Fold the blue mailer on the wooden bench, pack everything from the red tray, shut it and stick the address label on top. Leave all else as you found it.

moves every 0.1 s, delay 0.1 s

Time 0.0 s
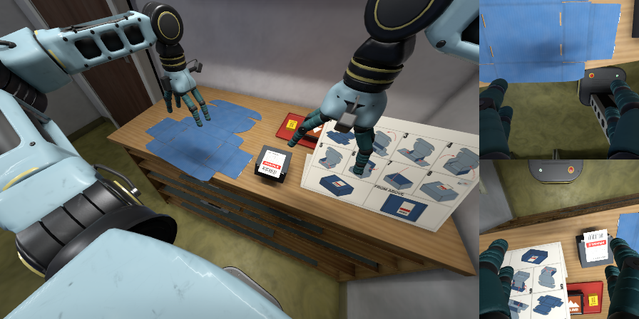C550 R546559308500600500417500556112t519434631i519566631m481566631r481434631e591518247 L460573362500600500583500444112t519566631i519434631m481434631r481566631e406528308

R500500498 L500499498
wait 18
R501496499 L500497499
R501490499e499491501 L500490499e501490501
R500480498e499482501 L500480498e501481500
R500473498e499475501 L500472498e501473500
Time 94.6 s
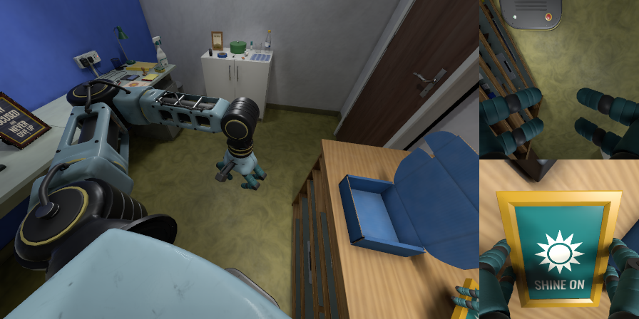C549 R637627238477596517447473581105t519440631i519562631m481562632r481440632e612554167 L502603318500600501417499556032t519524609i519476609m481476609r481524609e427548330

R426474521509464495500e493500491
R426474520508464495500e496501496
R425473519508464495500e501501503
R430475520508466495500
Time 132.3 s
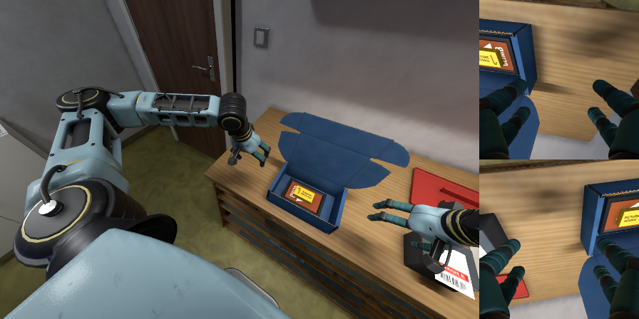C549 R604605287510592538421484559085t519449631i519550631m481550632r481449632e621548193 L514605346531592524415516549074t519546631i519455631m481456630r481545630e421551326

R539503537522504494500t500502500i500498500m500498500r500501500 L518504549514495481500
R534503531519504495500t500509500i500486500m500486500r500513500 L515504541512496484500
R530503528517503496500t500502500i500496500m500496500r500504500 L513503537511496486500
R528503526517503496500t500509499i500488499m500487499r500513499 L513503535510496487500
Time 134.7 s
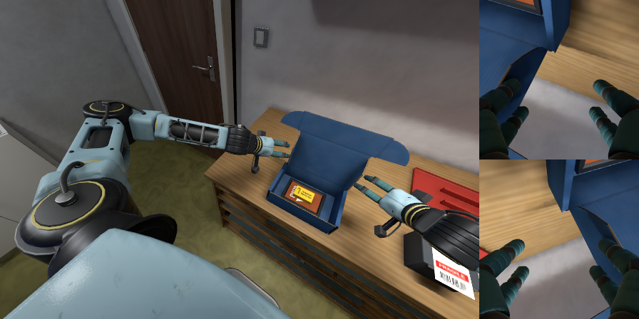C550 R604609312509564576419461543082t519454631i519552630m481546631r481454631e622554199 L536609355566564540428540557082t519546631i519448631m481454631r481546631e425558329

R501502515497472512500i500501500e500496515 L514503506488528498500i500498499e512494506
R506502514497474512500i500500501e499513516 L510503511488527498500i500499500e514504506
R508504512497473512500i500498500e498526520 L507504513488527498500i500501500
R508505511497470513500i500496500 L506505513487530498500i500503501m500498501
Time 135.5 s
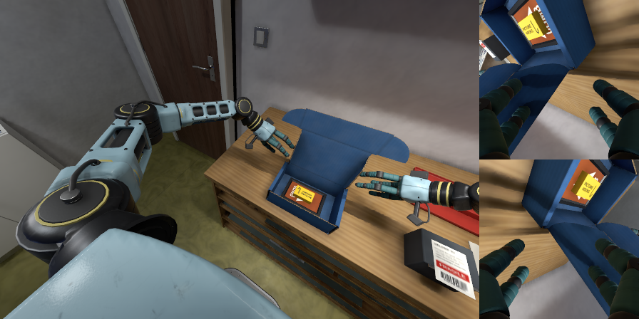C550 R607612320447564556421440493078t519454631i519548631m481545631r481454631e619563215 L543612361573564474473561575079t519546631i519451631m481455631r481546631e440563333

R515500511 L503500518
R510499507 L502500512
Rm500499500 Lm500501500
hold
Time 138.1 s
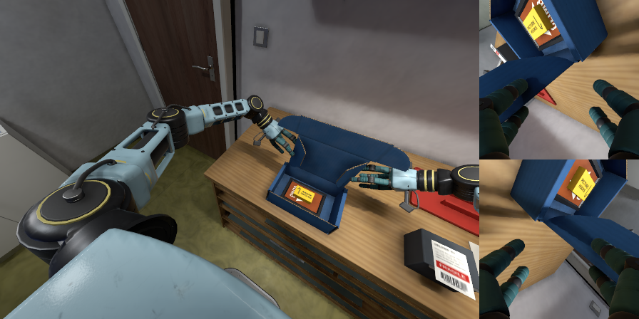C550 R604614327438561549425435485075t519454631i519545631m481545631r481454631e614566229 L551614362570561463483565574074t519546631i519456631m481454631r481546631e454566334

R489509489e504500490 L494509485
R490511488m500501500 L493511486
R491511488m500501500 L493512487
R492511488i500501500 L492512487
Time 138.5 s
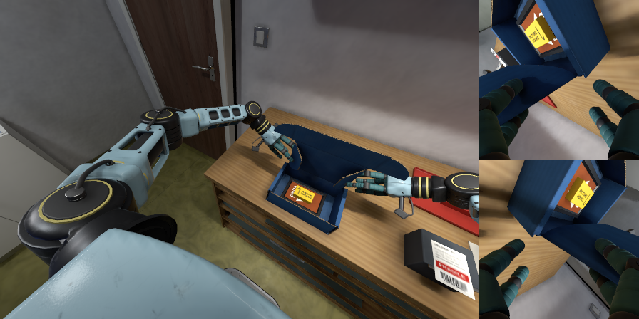C550 R601618324438561549425436485079t519454631i519549631m481546631r481454631e616567224 L549618357570561463482565574079t519546631i519451631m481454631r481546631e450568333

R491512487 L492512487i500500501
R491512486i500499500m500501501 L491512486i500501501
R491512486i500498500 L490513486i500501500
R493514484m500499501 L488514487i500501500m500502500
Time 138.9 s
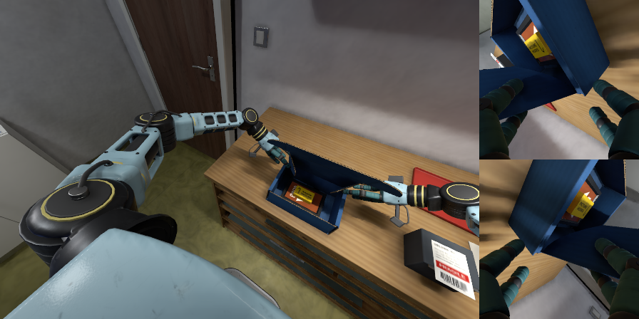C550 R598622319438561549425436485078t519454631i519548631m481548631r481454631e617568220 L546622353570561464482565574078t519546631i519452632m481452631r481546631e446569333

R495515483i500499500 L487515489i500501500m500503500
R497517482m500497500 L485517490m500504500
R499516483m500496500 L484516492m500505500e490502497
R506506487m500495500 L485507500i500498499m500506500
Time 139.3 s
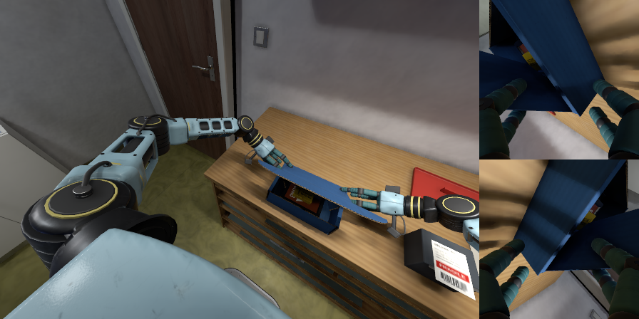C550 R597628313438561549425436485074t519454631i519544631m481549631r481454631e618571214 L541628349570561464482565574074t519546631i519456632m481451631r481546631e440571331

R515494492i500503499m500495500 L486494510i500497499
R524484493m500495500 L484484519i500496499m500506501
R529479491m500496500e503489497 L480479523m500506501
R531476489m500499500e504487498 L477477525i500499500m500503501
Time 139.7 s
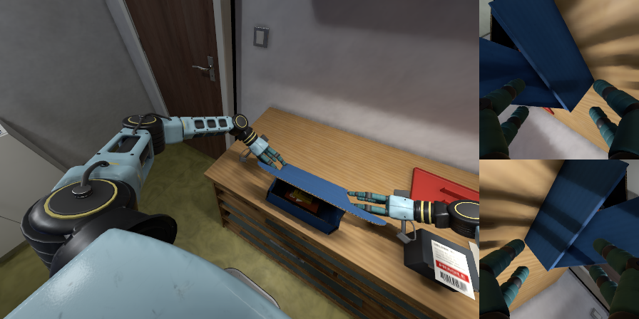C550 R604625310438561549425436485077t519454631i519547631m481544631r481454631e619569212 L536625354570561464482565574077t519546631i519453631m481456631r481546631e437569331

R531477488i500499500m500501500 L477476523i500501500m500499500
R521484491m500502500 L483483516m500497500
R510491496
Lm500498500
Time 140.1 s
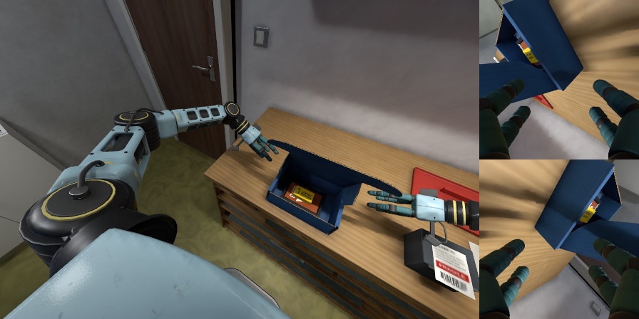C550 R612619308438561549425436485076t519454631i519546631m481545631r481454631e620566211 L530619361570561464482564574077t519546631i519453631m481455631r481546631e435567331

hold
hold
hold
hold
R500478506488507505500 L506477503492493509500
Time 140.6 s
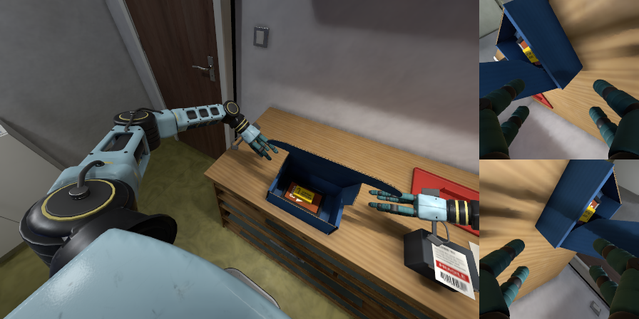C550 R612618308438561549425436485076t519454631i519546631m481546631r481454631e620566211 L530619361570561464482564574077t519546631i519454631m481455631r481546631e435567331

R498457512477513511500 L513455503484487518500e520474510
R487441511468518513500 L513438492476482524500
R476440505465520512500 L509437478473481525500
R467441500464519511500 L509439471472480525500
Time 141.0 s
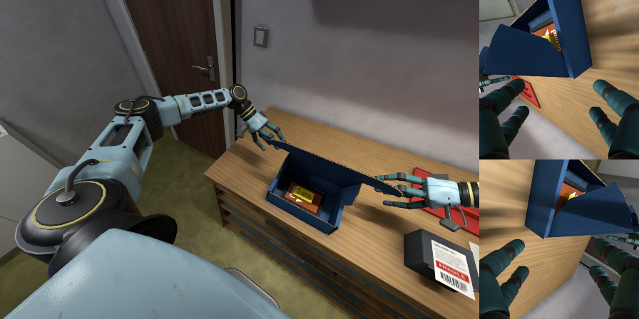C550 R609603311438568540435427521076t519454631i519546631m481546631r481454631e619557215 L533602359562568460454572552076t519546631i519454631m481455631r481546631e439557333

R466441501464519511500e495465522 L513441472473481525500e511482503
R473443508465519513500e489468533 L521444480473481526500e536471505
R480447514468518514500e485472539 L525451486475482525500e544472504
R485468506478513511500 L516471486482488518500e529479502
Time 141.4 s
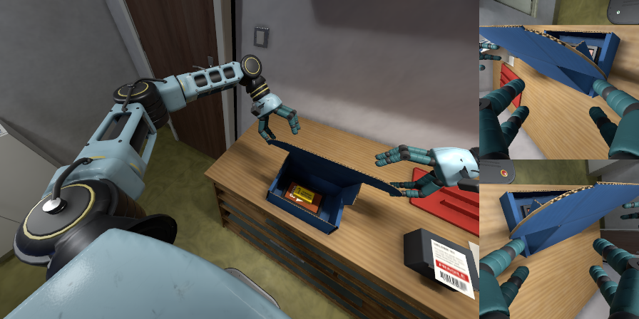C550 R599583313435572525455437564076t519454631i519546631m481546631r481454631e618546225 L540582352551571451424564515076t519546631i519454631m481455631r481546631e449548335

R484492491 L500494479e499493499
R481512474 L485512471498498502500
R477520466501500500500 L478520466501500499500
R477526465503499499500 L477526466502500498500
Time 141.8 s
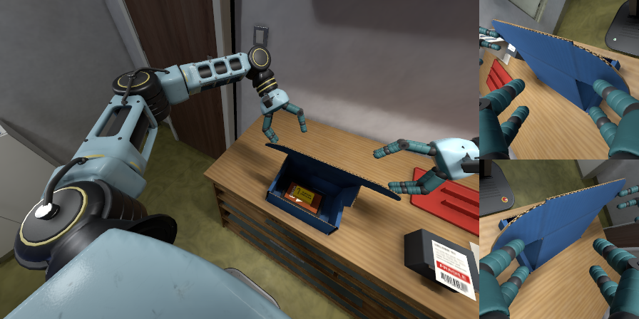C550 R594582309433571522462442572076t519454631i519546631m481546631r481454631e617545222 L538582344548571448419558505076t519546631i519454631m481455631r481546631e447546334

R480531468503499499500 L479531469502501498500
R483535471503499499500t500500501e505509470 L481535472502501498500
R484538473502500499500 L483538474502501498500e476511493
R485539476503500498500 L484540476503500498500
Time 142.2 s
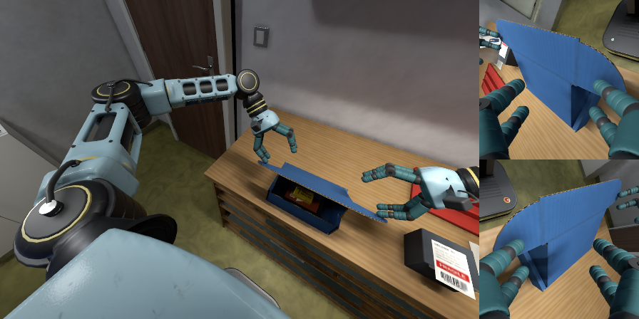C550 R587592299434571524461440570076t519454631i519546631m481546631r481454631e621548210 L532592334549571450420560507076t519546631i519454631m481455631r481546631e435549332

R486540478505500497500 L486540479505500497500
R487540480509500494500 L487540481509500494500
R489538482513500491500 L489538483514500491500
R491534484516500489500 L490534485517500489500
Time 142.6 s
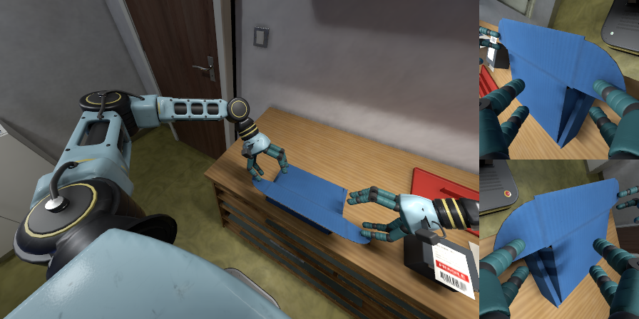C550 R583607292438572530458437565076t519454632i519546631m481546631r481454631e622552201 L527607328553572456423563512076t519546631i519454631m481455631r481546631e427554329

R492529487517500489500t500500499 L492529487517500489500t500501500
R495519491512500492500 L494519492512501492500
R497509496 L497509496
hold
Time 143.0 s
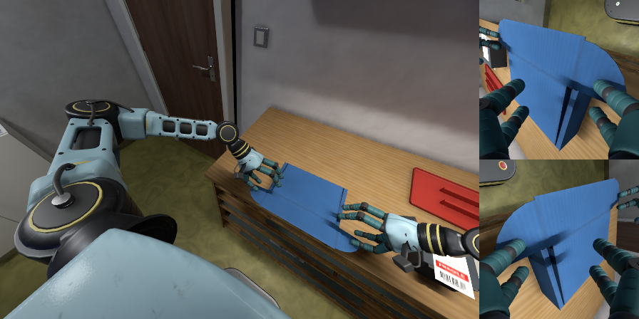C549 R581617288447573543450432553075t519454631i519546631m481546631r481454631e621555192 L525617324561572469432569525076t519546631i519454631m481455631r481546631e419557326

hold
hold
Rt500499501
hold
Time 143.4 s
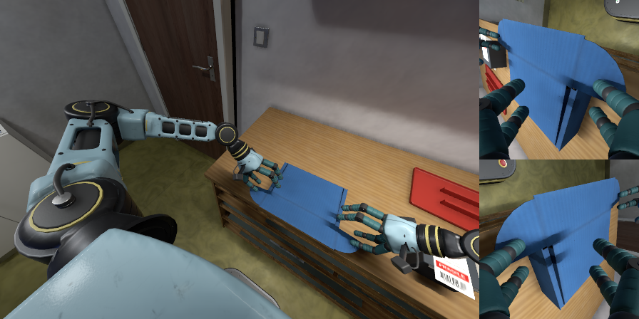C549 R581617288447573543450432554076t519454631i519546631m481546631r481454631e621555192 L525617324561573469432569525076t519546631i519454631m481455631r481546631e419557325

R499504498502499499500 L499504498501499499500
R499512497504499498500 L499512497503499498500
R497520497505500497500 L499520496504500497500
R496523498504500497500 L500523496504500497500
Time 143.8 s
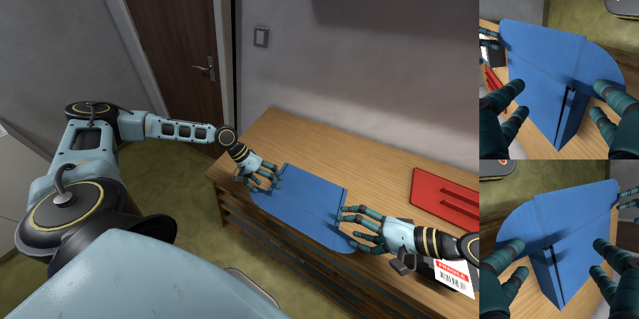C549 R581619288447573544449431551076t519454632i519546631m481546631r481454631e621556191 L525619324563572471432569526077t519546631i519454631m481455631r481546631e419557325

R495523500503500498500t500500499 L502523495503500498500
R493523501 L504523494502500499500e510505505
R490523502 L506522492
R488522503 L508521491
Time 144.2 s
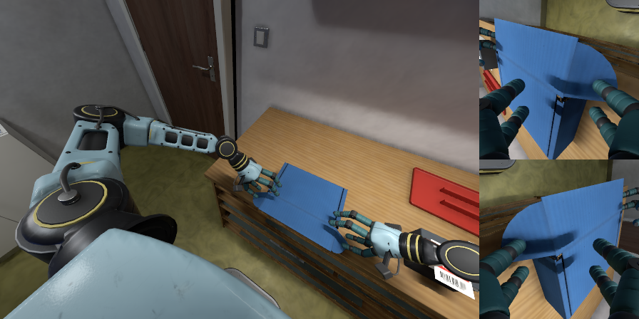C549 R578628288449572547447431549075t519454631i519546631m481546631r481454631e621559193 L526629322564572473434570528076t519546631i519454631m481455631r481546631e421560326

R487520504 L509519490t500501500
R487517505 L509517490
R489512504 L508513491
Rt500500501
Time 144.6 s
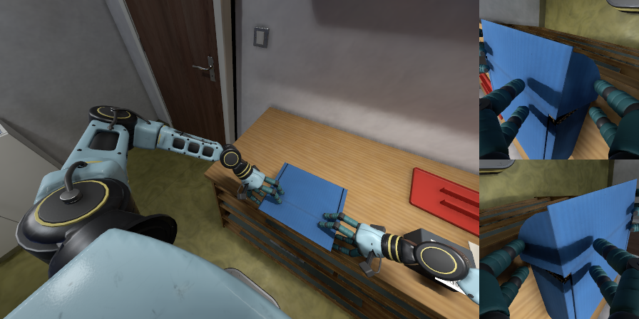C549 R574635290449572547447431549076t519454630i519546631m481546631r481454631e621562198 L529635319564572473434569528077t519547631i519454631m481455631r481546631e425563328

hold
hold
hold
hold
R497500501 L501501498t500499500
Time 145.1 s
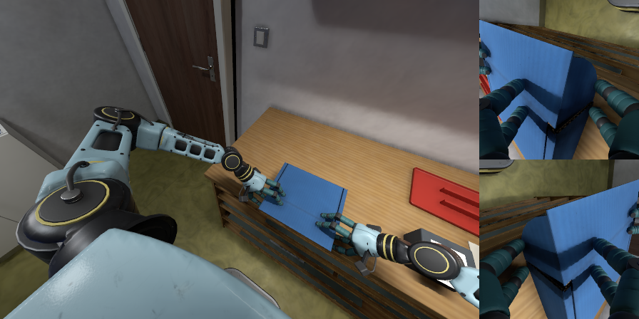C549 R574635290449572547447431549076t518454631i519546631m481546631r481454631e621562198 L530635319564572473434570528077t519547631i519454631m481454631r481546631e426563328

R496500502
R496501502502500499500 L502501498502500499500
R498501501504500497500 L501501499504500498500
R499501501506500497500 L501501500505500497500t500499501m500501500
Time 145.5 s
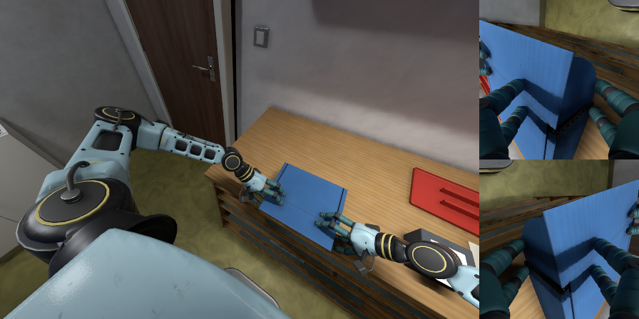C549 R573636291449572548447431548076t519453631i519546631m481546631r481454631e621562199 L530636318565572474434570529077t519547631i519454631m481453631r481546631e426563328

R500501500505500497500 L501501500505500497500
R500501500504500498500t500501499 L501501500504500498500
Rm500499500 Lt500499500
Ri500500501 L501501499501500499500i500501501m500501500
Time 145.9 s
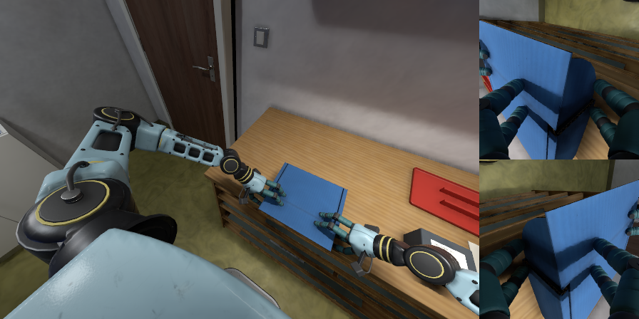C549 R573636291452571552444430544076t519454631i519546631m481546631r481454631e621563198 L531636319567571477437570533077t519546632i519453631m481454631r481546631e425563328

Li500506501m500505500r500495500
Lt500496500i500511501m500510500r500490500
Rt500501501 Li500511500
Ri500499500 Lt500498500i500508500m500506500r500495500
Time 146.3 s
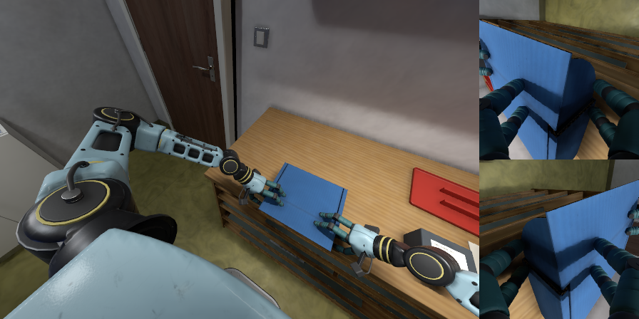C549 R573636291452571552444430544077t519454630i519547631m481546631r481454631e621563198 L531636319568570478437571533075t519545631i519454631m481455631r481543631e425563328

R499500500 L500501500i500505500m500504500r500497500
Ri500498500 Lt500501499i500504500m500502500r500498500
Li500504500r500499500
Lt500502500i500503500m500502500
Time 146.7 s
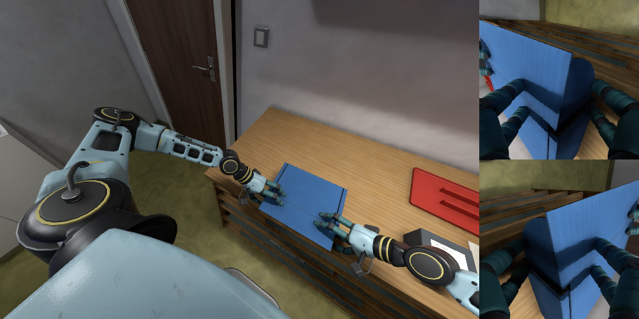C549 R573636292452571552444430544077t519454631i519547631m481546631r481454631e621563198 L531636319568570478437571533074t519544631i519454631m481455631r481543631e425563328

Rm500499500 Lm500501500r500500501
Li500503500
Rt500501500i500498500 Li500502500r500501500
L499501500m500501501
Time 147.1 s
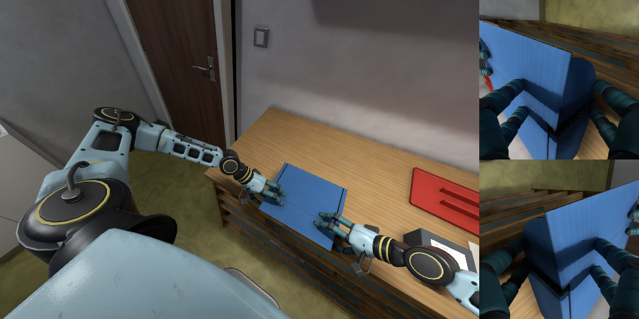C549 R573636292452571552444430544076t519454631i519546631m481546631r481454631e621563198 L531636319567570478437571533077t519547631i519453631m481454631r481544632e425563328

R500501500501501499500m500499500 L498501501501500500500m500500501
R500501500502501498500 L498501502503500499500t500501500
R501501500503500497500 L499501501504500498500i500503501m500502500
R501501501504500497500e500498502 L500501501505500497500t500499500i500506501m500505500r500497500
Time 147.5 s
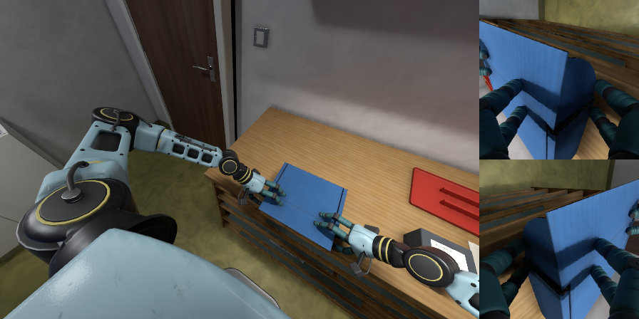C549 R573636292453570554443430543077t519454631i519547631m481546631r481454631e621562198 L530636319568570479438570535080t519547631i519452630m481453631r481545631e424563328

R500502501505500497500 L500501501505500497500t500496500i500510501m500508500r500494500
R500502501505500496500 L500501502505500498500t500494500i500512500m500509500r500492500
R501501500504501495500i500496500 L499502502506499499500t500496500i500510500m500507500r500495500
R501501501503501494500i500496501 L499502502507499500500t500499500i500508500m500504500r500499500
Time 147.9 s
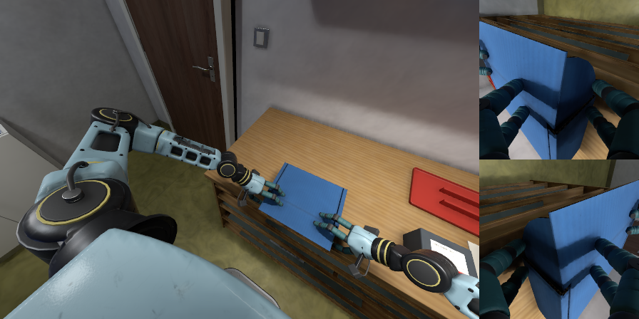C549 R573636292456569557440430539077t519454631i519548631m481546631r481454631e621562198 L531636320570569483440570539075t519544631i519453631m481456631r481540631e424563328

R501501501502501493500i500495501 L499501502508499500500t500501500i500506500m500503500r500501500
R501501501503501492500 L499501502508499500500t500502500i500506501m500501500r500502500
R501501501504501492500i500493501 L499501503509499500500t500502500i500505501r500503500
R501502502505501492500t500499500 L500502503509499499500i500503501m500498500r500506500
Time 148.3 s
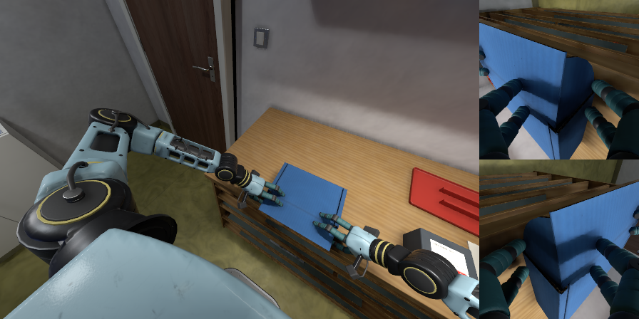C549 R574636292461570560436433537078t519455631i519549631m481546631r481454631e621561198 L531636320571570489440567544078t519545631i519451630m481455631r481541631e423563327

R501502502505501493500i500492501m500500501 L500502503509499498500i500504501r500505500
R501502502504501495500i500491501m500501500 L501502502506499498500i500506501
Ri500491501 Li500507501e499501500
Ri500490501 Li500508502
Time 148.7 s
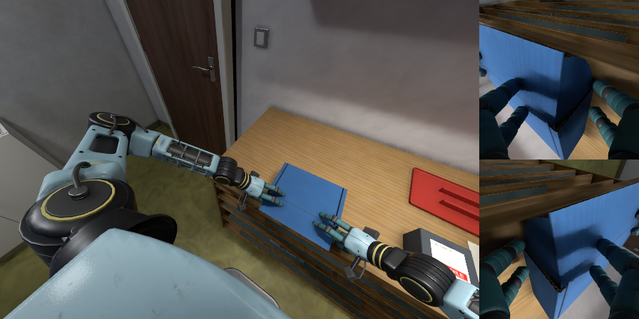C549 R574636293466568565432435533079t519454631i519549631m481546631r481454631e621563196 L531636321573568496442565549081t519546631i519449630m481454631r481546631e422565326

Ri500490501 Li500509502
Ri500489501 Li500510502
Rm500499500 Li500511501
R502501501499500498500i500489501e501497503 Li500511501
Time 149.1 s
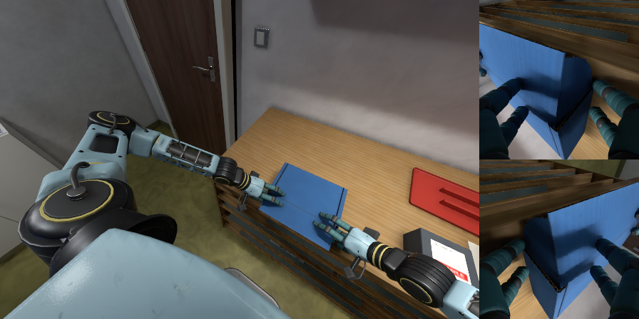C549 R574636293466568565432435533078t519454631i519548631m481547631r481454631e621563196 L531636321573568496442565549080t519546631i519450631m481454631r481546631e422565326

R504493500496500496500i500488501 Li500512501
R507483498493500496500 Li500512501
R511472496490500504500i500488501 Li500513501
R513464494488500514500i500494501e500484488 Li500514501
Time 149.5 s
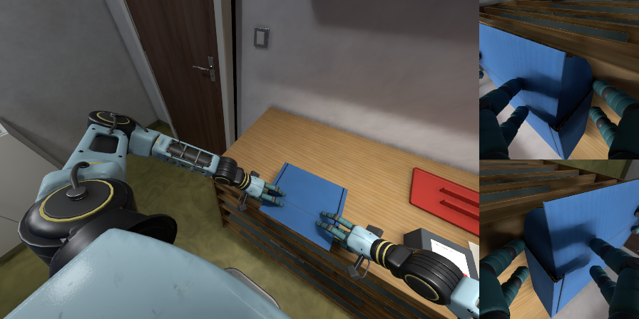C549 R577631292468573560431438538069t519454631i519539632m481546631r481454631e622559195 L531636321573568495442566549079t519546631i519450631m481454631r481546631e422565326

R509458494488499521500i500505500
R487458495489499519500i500508499 Li500515501
R461464497491498514500i500508499 Li500515501
R440479498495497506500 Li500516501
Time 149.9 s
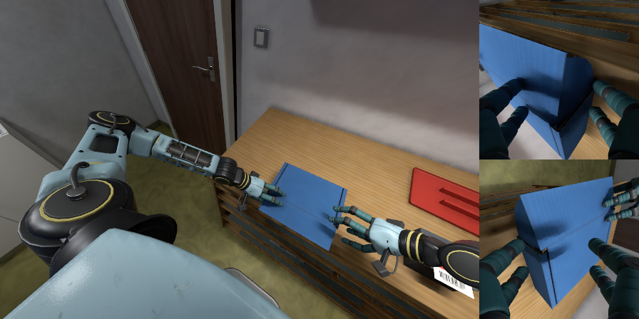C549 R573618290452572550445431547073t519454631i519543631m481546631r481454631e621555193 L531636321573568496442566549078t519546631i519452631m481454631r481546631e422565326

R431494499501495500500e502496533
R428505498505493497500 Li500516501
R430510498507492495500
R443516499507494496500 Li500517501
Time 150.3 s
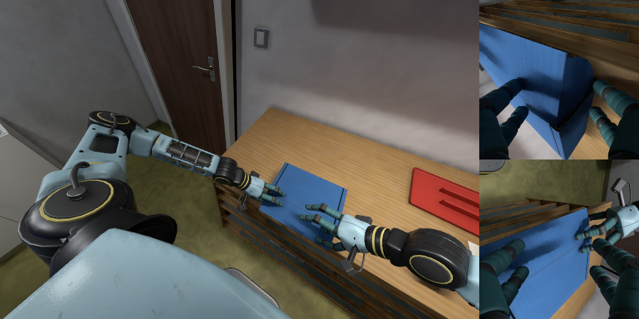C549 R550618290450572548440431541075t519454631i519545631m481546631r481454631e622555206 L531636321573568496442566548078t519546631i519452631m481454631r481546631e422565326

R460521502505496498500
R479524504503498499500 Li500518501
R491523505 L500501502502499502500
R498516503 L498495503503499505500i500519501
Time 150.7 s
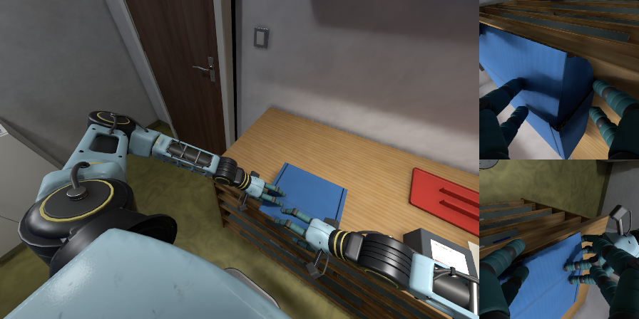C549 R539625291450571550437431536075t519454631i519545631m481546631r481455631e620562215 L531636321573568496442565548077t519546631i519453631m481454631r481546631e422565326

R500509502 L495486505503500507500
L492473507494500507500
Rr500496500 L491463509482501505500i500510499
L501456510475501504500i500495500e497485501
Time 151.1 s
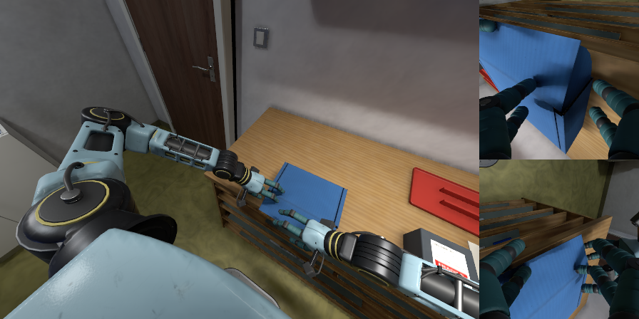C549 R539627291451571550437431536075t519454631i519545631m481546631r481457631e620563215 L529631322568573494437562547062t519546631i519468632m481454631r481546631e421562326

Rr500495500 L517453512476501504500i500487500
Rr500494500 L537459509482503503500i500486500
L555473504490505502500i500490499
Rr500494500 L566487498495508501500
